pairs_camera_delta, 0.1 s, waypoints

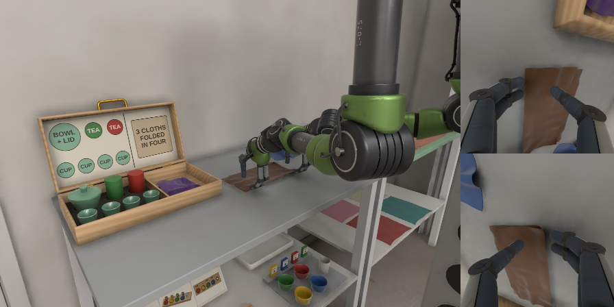R 240 43 1110, -20 80 56, 57 57 -60, 41, tips 0 -30 145, 12 28 146, -12 29 146. L 66 87 986, -21 80 57, -60 -56 57, 41, tips 0 29 145, 12 -28 147, -12 -28 147. Base. Camera 1290, -1 -95 -32

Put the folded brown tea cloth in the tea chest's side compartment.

R: position x=+1 y=-13 z=-6 rotation rx=-1.8 ry=+0.5 rz=-1.6 grip=+1 thumb thumb_x=+0 thumb_y=+0 thumb_z=+0 index index_x=+0 index_y=+1 index_z=+0 middle middle_x=+0 middle_y=+1 middle_z=+0 | L: position x=+2 y=-13 z=-6 rotation rx=-1.1 ry=+0.3 rz=-1.0 grip=+1 thumb thumb_x=+0 thumb_y=+0 thumb_z=+0 index index_x=+0 index_y=-1 index_z=+0 middle middle_x=+0 middle_y=-1 middle_z=+0 | base forward=+0 left=+0 turn_left=+0.0
